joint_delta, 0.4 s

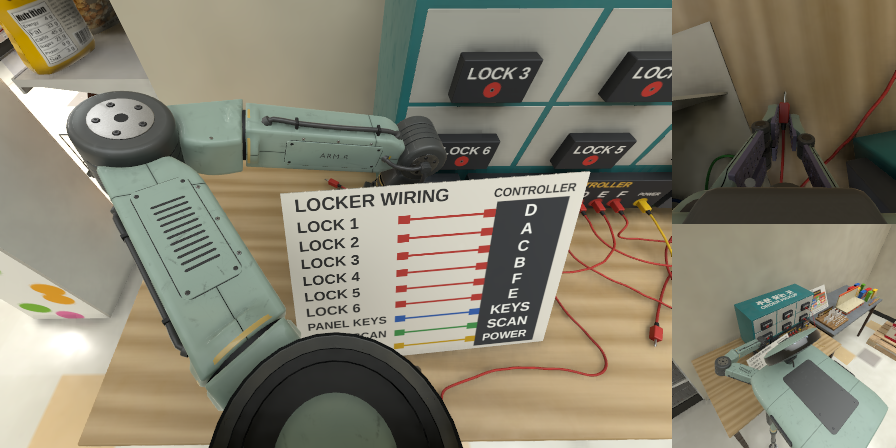R joints -45 103 96 127 -93 -91 -159, 603 -63 23, 4 23 -97, 98 -21 -1, 12. Torso joints 600. Base. Head 0 53. Camera 230 0 561, 60 0 -80, 0 -100 0

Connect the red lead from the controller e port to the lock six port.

R490526456496456486518488 B500500500
